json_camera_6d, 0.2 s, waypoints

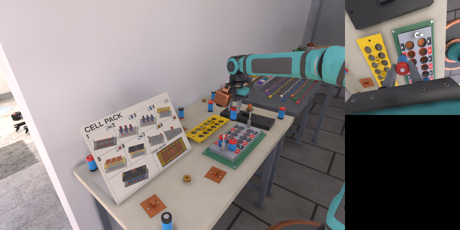R 309 -28 1011, 5 88 47, 73 28 -62, 31. Base. Camera 605, -5 -88 -46
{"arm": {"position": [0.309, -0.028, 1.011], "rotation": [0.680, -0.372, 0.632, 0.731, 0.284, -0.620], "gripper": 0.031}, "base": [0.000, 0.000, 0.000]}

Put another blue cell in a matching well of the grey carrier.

{"arm": {"position": [0.329, 0.007, 0.993], "rotation": [0.680, -0.379, 0.628, 0.731, 0.285, -0.620], "gripper": 0.021}, "base": [0.000, 0.000, 0.000]}
